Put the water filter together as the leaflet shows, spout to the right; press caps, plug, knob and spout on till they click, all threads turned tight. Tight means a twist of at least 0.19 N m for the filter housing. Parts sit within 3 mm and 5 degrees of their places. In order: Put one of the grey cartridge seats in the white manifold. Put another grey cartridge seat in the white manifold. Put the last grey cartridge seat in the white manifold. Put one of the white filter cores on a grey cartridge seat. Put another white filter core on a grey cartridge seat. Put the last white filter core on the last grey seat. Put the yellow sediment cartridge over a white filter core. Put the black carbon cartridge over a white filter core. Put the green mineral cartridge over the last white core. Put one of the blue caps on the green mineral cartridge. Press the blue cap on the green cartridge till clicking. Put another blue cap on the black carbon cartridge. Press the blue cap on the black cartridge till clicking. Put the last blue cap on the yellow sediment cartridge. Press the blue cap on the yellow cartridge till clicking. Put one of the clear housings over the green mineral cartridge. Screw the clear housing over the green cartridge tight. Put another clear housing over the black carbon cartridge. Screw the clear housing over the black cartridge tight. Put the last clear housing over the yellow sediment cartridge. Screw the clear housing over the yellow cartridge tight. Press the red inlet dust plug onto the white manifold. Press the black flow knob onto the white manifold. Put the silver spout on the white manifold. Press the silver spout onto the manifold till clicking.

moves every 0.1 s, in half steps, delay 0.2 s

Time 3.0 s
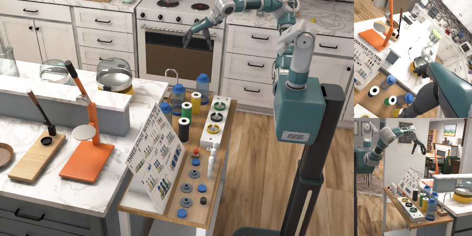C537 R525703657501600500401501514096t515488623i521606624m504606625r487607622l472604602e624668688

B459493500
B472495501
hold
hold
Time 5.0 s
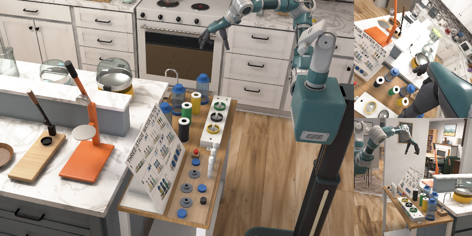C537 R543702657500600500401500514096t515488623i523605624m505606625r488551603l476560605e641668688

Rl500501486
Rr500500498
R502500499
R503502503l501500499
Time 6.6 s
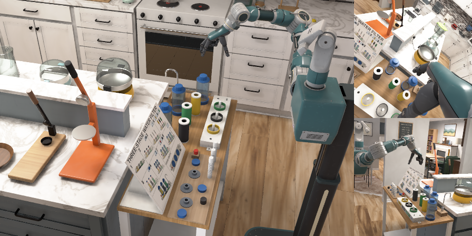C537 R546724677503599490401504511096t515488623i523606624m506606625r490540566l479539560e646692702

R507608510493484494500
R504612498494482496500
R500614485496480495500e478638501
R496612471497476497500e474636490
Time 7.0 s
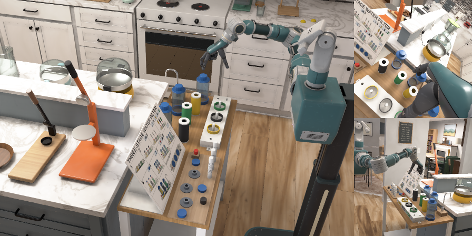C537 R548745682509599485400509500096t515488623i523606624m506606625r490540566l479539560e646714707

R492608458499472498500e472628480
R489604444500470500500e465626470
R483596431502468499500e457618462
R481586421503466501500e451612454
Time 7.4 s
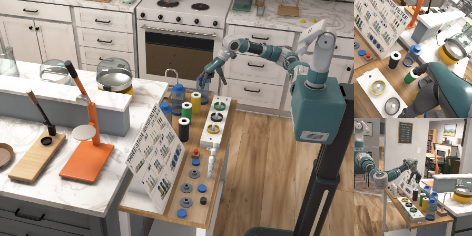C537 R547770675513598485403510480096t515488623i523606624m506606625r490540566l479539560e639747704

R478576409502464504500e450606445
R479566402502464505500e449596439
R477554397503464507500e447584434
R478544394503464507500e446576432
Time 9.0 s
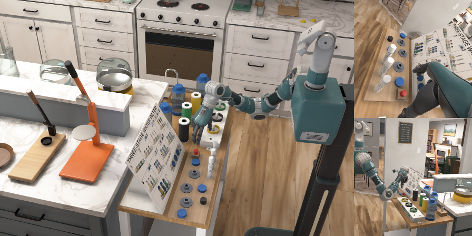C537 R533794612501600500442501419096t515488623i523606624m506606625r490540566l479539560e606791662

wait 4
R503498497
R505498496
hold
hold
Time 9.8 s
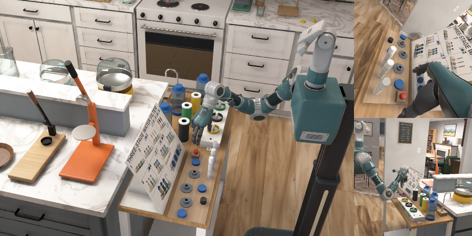C537 R532793611500600500442500418096t515488623i523606624m506606625r490540566l479539560e605791660

hold
R499490494t500504501i500493501m500496500
R498486486t500509501i500488501m500491500
R490500463t500511501i501486501m500488500
R483526440t500513500i501488500m500488500
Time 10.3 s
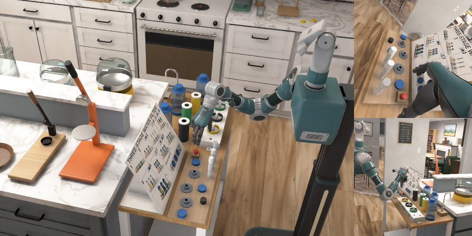C537 R533793611501600500442500418096t515489623i523603625m506605625r490540566l479539560e605791660

R476548421t500512500i500489500m500488500
R473558414501500502500t500513500i500489500m500488500
R474560411t500514500i500489500m500488500
R476560415t500512500i500490500m500488500
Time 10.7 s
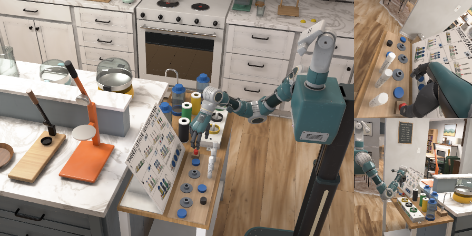C537 R529797601501600500442500418069t515504624i524586626m506590625r490540566l479539560e601792654

R480560428t500508500i500495500m500495500e491506469
R487560449t500502500i500497500m500495500e495502489
R493548475t500498500m500499500
R499534492t500507499i499495499m500495499r500500499l500500499
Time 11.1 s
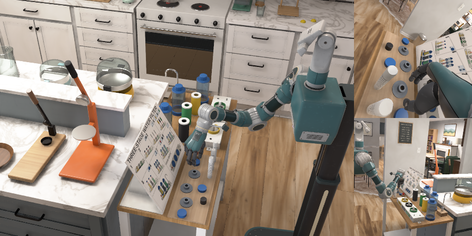C537 R524809584500600500443501418042t515519624i524574626m506576625r490540566l479539560e599794644

R501518497t500501500i500499500m500498500r500500499l501500500
Rt500507499i500497499m500496499
Rt500498500i500502500m500501500r500500501l500500501
Ri500502500
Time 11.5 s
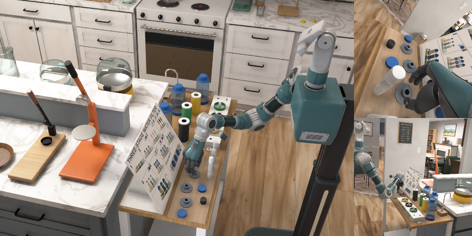C537 R523817582500600500442500418035t515522624i523571625m506573625r490540566l479539559e599795644

hold
R502504499t500504500i500496500m500496500
R502516499t500504500i500496500
R502524499i500496500
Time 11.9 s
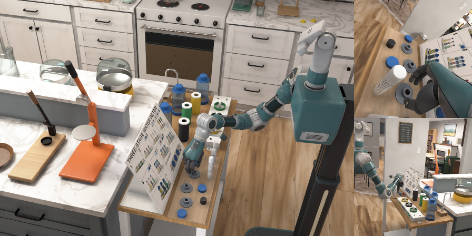C537 R523817582500600500442500418037t515521624i524573625m506573625r490540566l478539560e600795644

R502524499t500503500i500496500m500496500
R499514498i500496500
R501506497t500503500i500496500m500496500
Rt500503500i500496500m500496500
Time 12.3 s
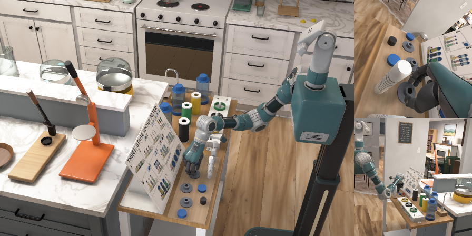C537 R523821582500600500442500418028t515525624i524568625m506568625r490540566l478539560e601796644

Rt500503500i500496500m500496500
Rt500503500i500496500m500496500
Rt500498500i500501500m500496500
Rm500496500
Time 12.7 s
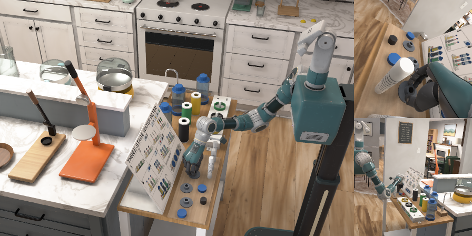C537 R522822582500600500442500418020t515528624i524563625m506563625r490540566l478539560e601796644

R502498499t500507499i500497499m500499499r500500499l501500499
R502488499t501513497i499493498m500498498r500500497l501500497
R503474503t500509498i499495499m500499499
R509458525i499494499m500497499r500500497l501500497
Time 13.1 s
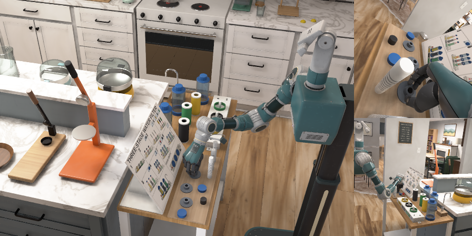C537 R522822582500600500442500418019t515527624i524563625m506560625r490540566l479539560e601796644

R518448551t501509498i499493498m500496498r500500497l501500497
R525444577t502510498i499492498m500495498r500500497
R531448591t502512497r500500497l500500498
R532454599t502514496i499492497m500495498r500500497l500500498
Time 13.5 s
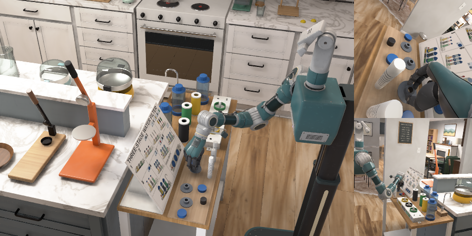C537 R525813589499600500442500418017t515529624i524562625m506560624r490540562l479539556e602794651

R535458600t502516495i498491497m500494498l500500498
R536466602r500501498l500501498e542480567
R535472605r500501498e548478564
R536480607t502515496l500501499e553476562
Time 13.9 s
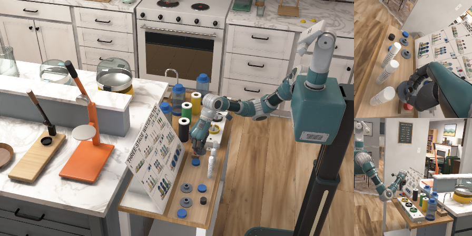C537 R530805606499600500442500418016t515530624i524562625m506560624r490540559l479539553e607791662

R536484607
R536490608i499490497r500501499l500501499
R536492608
R536492608
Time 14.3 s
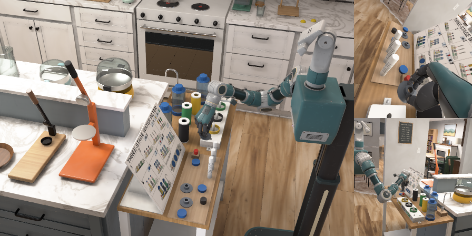C537 R537800628499600500442499418016t515530624i523562625m506560624r490540557l478540552e618786675

R536492608r499502499l500501500e557468541
R536492608e554470533
R536494608e550470530
R536494608e545468528
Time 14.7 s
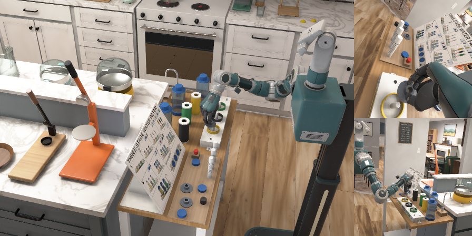C537 R544798650499600500442499418016t515530624i524562625m506560624r490542556l478541551e630779685

R536492608
R536492608
R536492608
R536492607
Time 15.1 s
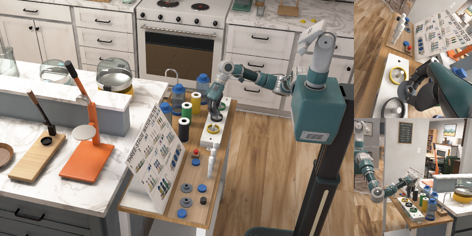C537 R551797672499600499443499418016t515530624i524562625m506560624r490543556l478542551e640774691

R537494604t503515496m499495498
R533506590
R526520569
R514526537
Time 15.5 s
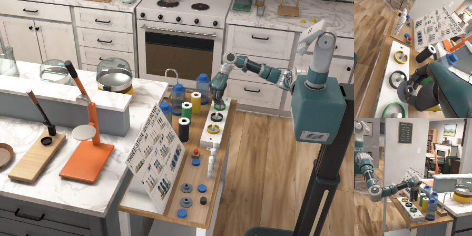C537 R558795694499600499443499418016t515530624i524562625m506560624r490543556l478542551e645768694

R506526513
R501518497
hold
hold
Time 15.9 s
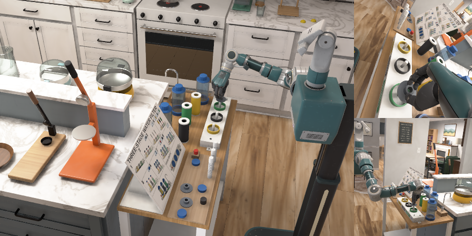C537 R561800704499600499443499418016t515530624i524562626m506559624r490543556l478542551e646767695

hold
R502500499
R500502500
R498504501
R499506498
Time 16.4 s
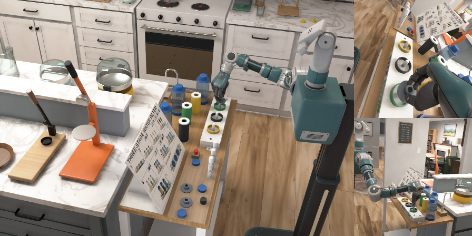C537 R561801704500600500443500418016t515530624i524562626m506559624r490543556l478542551e646767695

R501506497
R503506497
R501504497
R501506497t503515495i498489496m500496498
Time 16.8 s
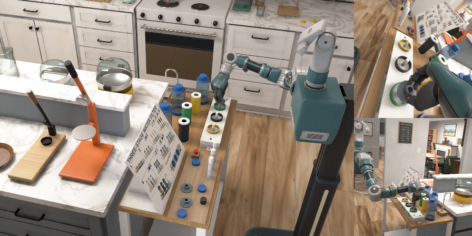C537 R561803705500600500443500418016t515530624i524562626m506559624r490543556l478542551e645768694

R501506497
R503508497
R503510497
R501510497
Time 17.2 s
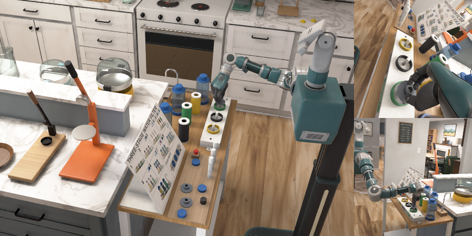C537 R561804705500600500443500418015t516530624i524562625m506559624r490543556l478542551e645768694

R501510497
R501510497m500497499
R503510497
R503510497
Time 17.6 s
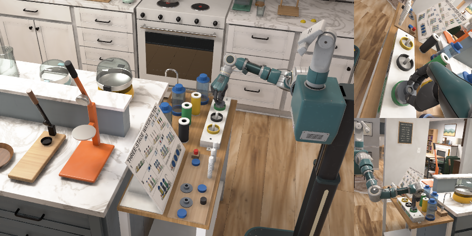C537 R561806705500600500443500418015t516530624i524562625m506559624r490543556l478542551e645769694

R503510497
R503510497
R503510497
R503510497
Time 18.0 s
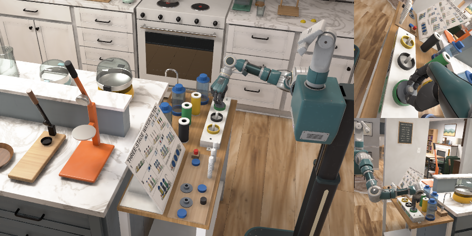C537 R561809705500600500443500418016t515530624i524561625m506559624r490543556l478542551e645770693

R503510497
R503510497
R503510497
R503510497
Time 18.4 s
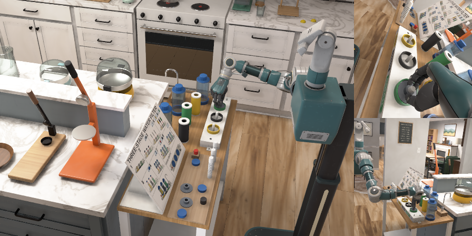C537 R561811705500600500443500418016t515530624i524561625m506559624r490543556l478542551e645771692

R503508497
hold
hold
hold
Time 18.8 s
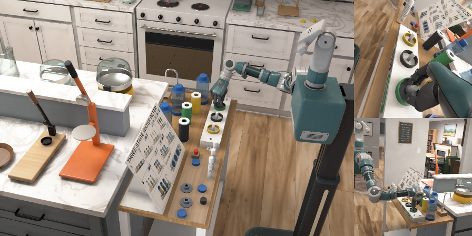C537 R561813705500600500443500418016t515530624i524561625m506559624r490543556l478542551e645771692

Rt502508498i499495498m500499499
Rt501500500i500500501m500499500
Rt500499500i500501500m500501500
R501498497t500499500i500501500m500502500
R501486497t500498500i500502499m500503500
